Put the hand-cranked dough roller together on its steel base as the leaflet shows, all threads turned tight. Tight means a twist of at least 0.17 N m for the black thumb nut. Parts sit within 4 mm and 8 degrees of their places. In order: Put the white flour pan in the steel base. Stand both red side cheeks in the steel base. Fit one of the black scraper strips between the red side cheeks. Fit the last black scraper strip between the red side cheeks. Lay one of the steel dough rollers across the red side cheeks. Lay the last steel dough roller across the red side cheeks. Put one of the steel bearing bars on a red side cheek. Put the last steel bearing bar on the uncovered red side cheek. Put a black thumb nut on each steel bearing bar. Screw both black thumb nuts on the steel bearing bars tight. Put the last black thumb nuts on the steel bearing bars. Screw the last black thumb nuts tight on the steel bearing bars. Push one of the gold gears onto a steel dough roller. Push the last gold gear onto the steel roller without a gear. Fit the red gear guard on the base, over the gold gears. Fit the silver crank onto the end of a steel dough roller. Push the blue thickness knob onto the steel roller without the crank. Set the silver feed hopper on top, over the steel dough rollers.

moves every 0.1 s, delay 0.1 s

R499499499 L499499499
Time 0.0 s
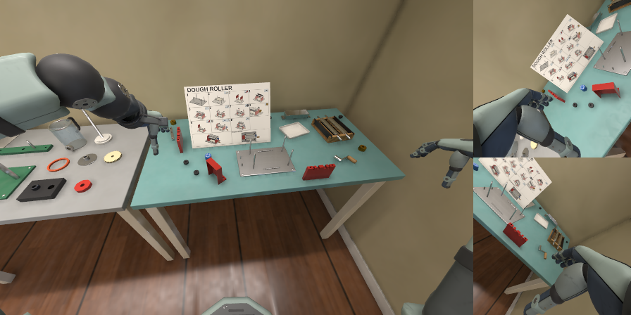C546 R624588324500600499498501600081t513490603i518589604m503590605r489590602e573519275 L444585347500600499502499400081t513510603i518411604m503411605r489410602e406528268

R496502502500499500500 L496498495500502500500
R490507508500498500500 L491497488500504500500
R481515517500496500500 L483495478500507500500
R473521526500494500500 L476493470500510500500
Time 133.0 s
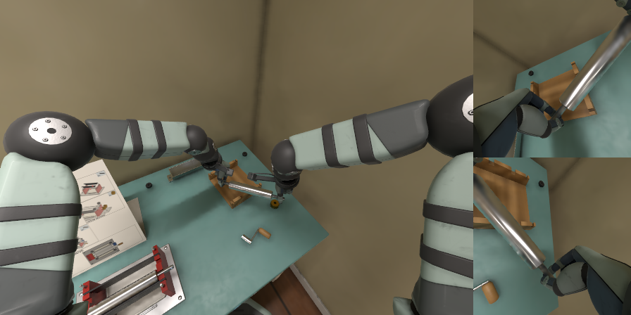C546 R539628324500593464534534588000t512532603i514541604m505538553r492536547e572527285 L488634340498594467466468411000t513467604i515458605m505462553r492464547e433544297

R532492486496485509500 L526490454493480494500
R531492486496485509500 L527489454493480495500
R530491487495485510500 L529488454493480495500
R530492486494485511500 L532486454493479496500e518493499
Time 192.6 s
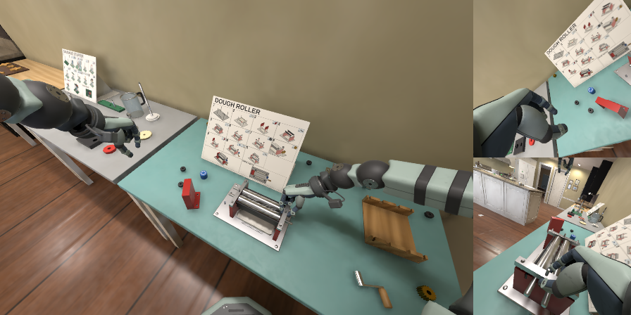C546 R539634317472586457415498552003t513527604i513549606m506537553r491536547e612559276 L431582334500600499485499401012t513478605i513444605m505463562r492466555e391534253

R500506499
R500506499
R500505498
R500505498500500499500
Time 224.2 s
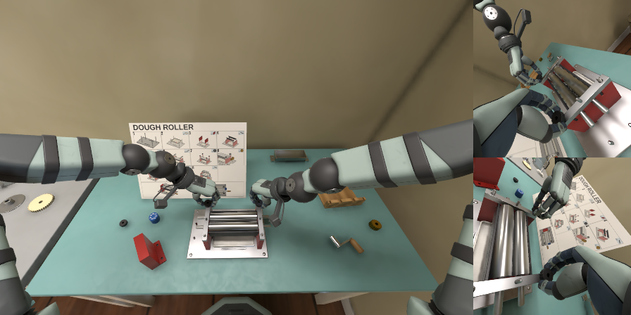C546 R518630323501600498445502583017t512525604i520555605m505554605r491536547e571527285 L476630322500600500401500511017t514476604i520446606m505447605r492465548e413540286

R499499500500545500500t503522492i498488496m500490496 L500500499500545500500t501475490
R499499500500547501500 L500500499500547501500t501476491
R499499500500551501500 L500500499501550501500t501478492i497513496m500510496
R499499500500554500500t504521492m499491496e443508495 L500500499501552500500t501480493i497512496m500509496
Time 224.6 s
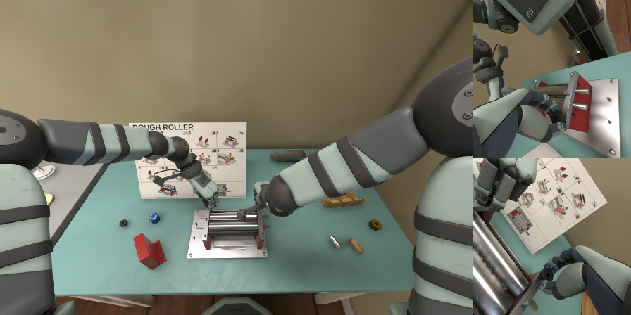C546 R518630323500600498507502600017t512525604i520554605m505554605r491536547e542522282 L476630323500600500429500570016t513475604i521446605m505447605r491464547e431539294

R499499500500557500500 L500500499500555500500t501481493i497511496
R499499499501546500500 L500499499500545501500t501482494m500509497
R499499499500524500500 L501499499500523501500t501484495i498510497m500508497
L500499499500506500500t501483495
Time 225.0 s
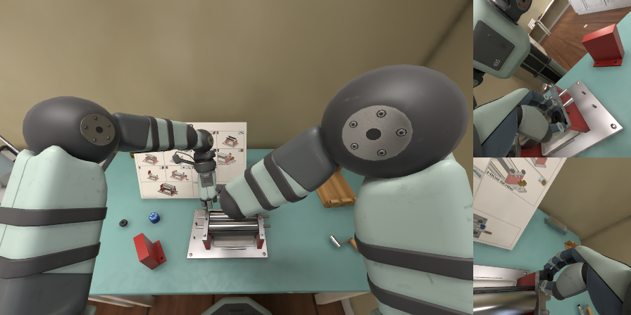C546 R518630323500600499568500573017t512525604i520554605m504554605r491536547e528526281 L476630322500600500488500599017t513475604i520446605m505446605r491464547e451538295

Rt504522492 Lt501482494i498511497m500509497
R499499499500501500500
hold
Lt501488496i499508497m499506497
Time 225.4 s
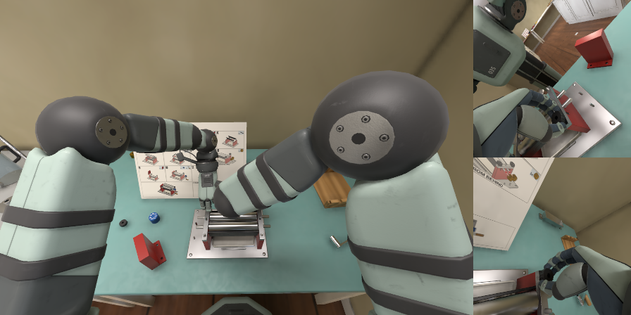C546 R518630323500600499570501571017t512525604i520554605m504554605r491536547e528526281 L476630323501600500490500599017t513476604i520446606m506446606r491464547e452538295

R500499499500499500500t502512497i499494498m500495498 L500500499500499500500t500494499i499504499m500503499
R500499499500497500500t500499500i500499500m500499500 L500500499500497500500t500499500i499500500m500501500
R500499499500492500500i500501500m500501500 L500499499501492500500t500501500i500499500m501499500
R500499499500484500500 L500500499501485500500m500499500
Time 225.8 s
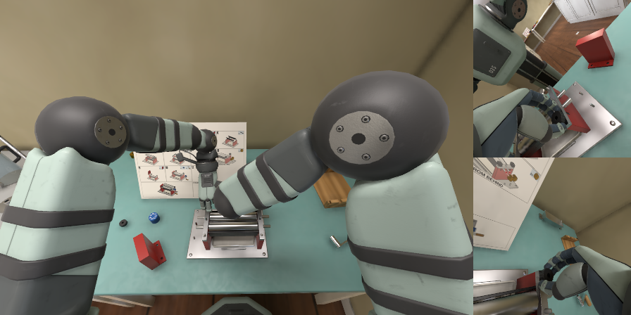C546 R518630323500600499568501573019t512523605i520555606m504555605r491536547e529526281 L476630323501600500487500599019t513477605i520445606m505445606r491464547e450538295

R500499499500474500500t500500499i500501500m500501500 L499500499500474500500i500499500m500499500
R500500499500463500500t500499500i500501500m500501500 L499500499500463500500t500501500i500499500m500499500
R500500499500456500500t500497500i500504500m500504500 L500500499500456500500t501504500i499496500m500496500e445506496
R501499498500453500500t499496500i500503500 L500499499500454500500i500496500
